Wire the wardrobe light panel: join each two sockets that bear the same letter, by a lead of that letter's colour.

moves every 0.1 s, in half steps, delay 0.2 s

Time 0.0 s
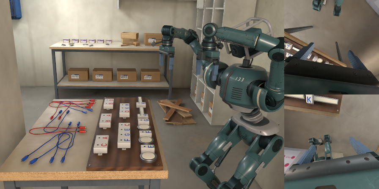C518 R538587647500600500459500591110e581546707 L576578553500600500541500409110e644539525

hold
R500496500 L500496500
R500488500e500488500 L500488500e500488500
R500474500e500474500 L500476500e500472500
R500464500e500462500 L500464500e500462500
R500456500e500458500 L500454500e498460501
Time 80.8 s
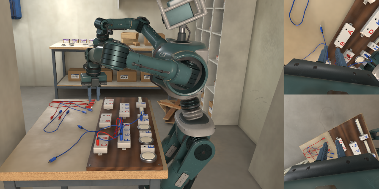C518 R447576636505597526598500481026e498526673 L442606540493599516592500539026e479542463

L453526512538474523500
L460536509537474526500
L471546505536474527500
L482552504533476526500
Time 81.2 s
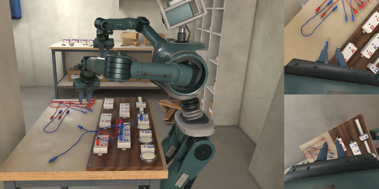C518 R447576636505597526598500481026e498526673 L431611543471587540582501557026e482551455

L491558504526484521500
L495558503516490514500
L497548499508494507500e505548497
L497536499e501526502
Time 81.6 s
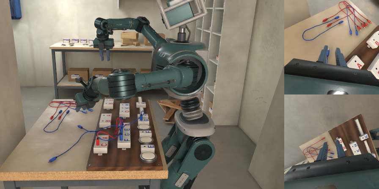C518 R447576635505597526598500481026e498526673 L427623543451570551572500569026e486565450

L497520499e499512503
L500508500e499506503
hold
hold
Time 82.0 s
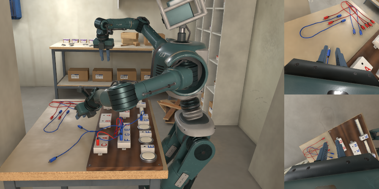C518 R447576636505597526598500481026e498526673 L427629543449568552571500570026e486569450

L497514499500498500500
L495530498
L496538497500498500500
L497538499e499524507
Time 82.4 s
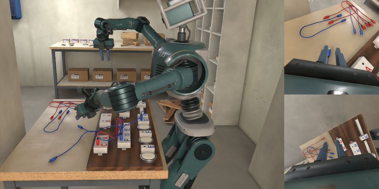C518 R447576636505597526598500481026e498526673 L427632543448568552570500571026e486572451

L500536500e499522507
L503530501e500518504
L500520500e501512502
L500512500500500500481e501508502
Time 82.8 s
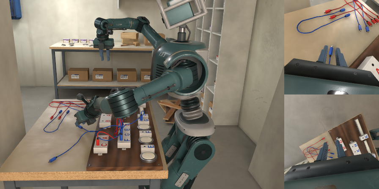C518 R447576636505597526598500481026e498526673 L426641543448568551570500571026e486577452

L500506500e502504499
Le500502500
hold
L501498502
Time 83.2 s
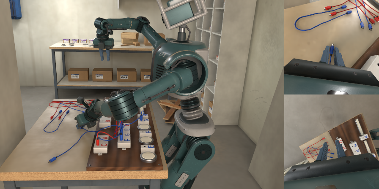C518 R447576635505597526598500481026e498526673 L426642543448568551570500571012e486578452

L501482502
L501460502
L502442499497498499500e496458496
L503430496495494494500e494444496
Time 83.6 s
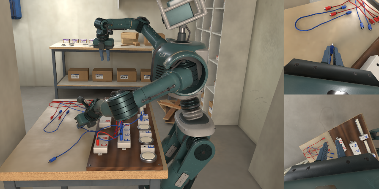C518 R447576636505597526598500481026e498526673 L426639543448568551570500571011e486575451

L507416492488488486500e487426506
Re501502502 L514406488480482478500e485412514
L526408480477476471500e486410522
L539416472477474467500
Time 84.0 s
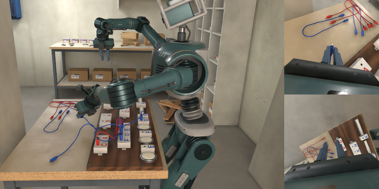C518 R447576635505597526598500481026e498526673 L427622542450575543565500576011e484560452

L557434458478472464500
L570452448477472462500
L578470441479472461500
L581480438482472460500
